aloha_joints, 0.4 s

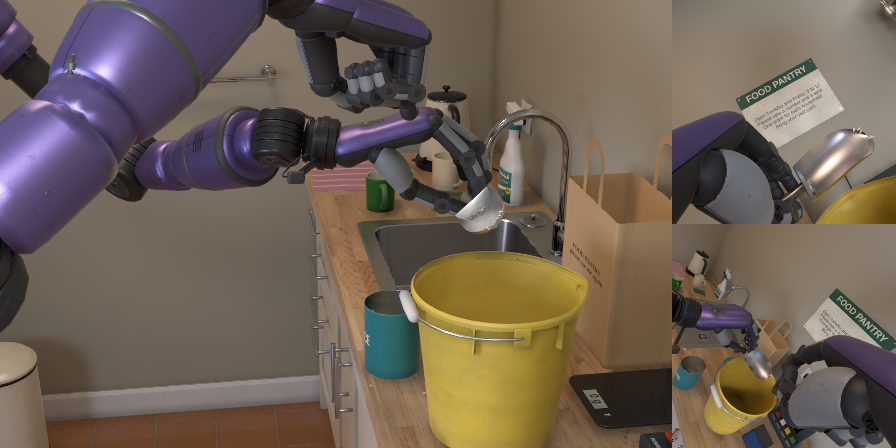R joints 68 59 -43 117 78 -76 17, 719 -332 584, 11 8 -99, 81 57 14, 0, tips 57 136 165, 51 193 212, 9 70 112, -17 66 103, -38 66 95. L joints 36 10 -47 96 -26 -50 61, 945 -9 374, 70 -19 -69, -70 3 -71, 11, tips 26 -62 217, 37 -99 219, 7 -100 219, -22 -97 213, -49 -99 191. Torso joints 789. Camera 551 -1501 945, 11 92 -37, 99 -12 -1
[0.633, 0.175, -0.821, 1.673, -0.452, -0.881, 1.060, 0.07, 0.026, -0.062, 0.217, 0.037, -0.099, 0.219, 0.007, -0.100, 0.219, -0.022, -0.097, 0.213, -0.049, -0.099, 0.191, 1.189, 1.026, -0.756, 2.047, 1.360, -1.326, 0.302, 0.00, 0.057, 0.136, 0.165, 0.051, 0.193, 0.212, 0.009, 0.070, 0.112, -0.017, 0.066, 0.103, -0.038, 0.066, 0.095, 0.789]

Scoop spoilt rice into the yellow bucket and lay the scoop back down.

[0.599, 0.153, -0.870, 1.633, -0.820, -0.799, 1.109, 0.00, 0.027, -0.095, 0.204, 0.035, -0.082, 0.212, 0.007, -0.091, 0.215, -0.021, -0.092, 0.211, -0.049, -0.099, 0.191, 1.189, 1.026, -0.756, 2.047, 1.359, -1.326, 0.303, 0.00, 0.057, 0.136, 0.165, 0.051, 0.193, 0.212, 0.009, 0.070, 0.112, -0.018, 0.066, 0.103, -0.038, 0.066, 0.095, 0.789]
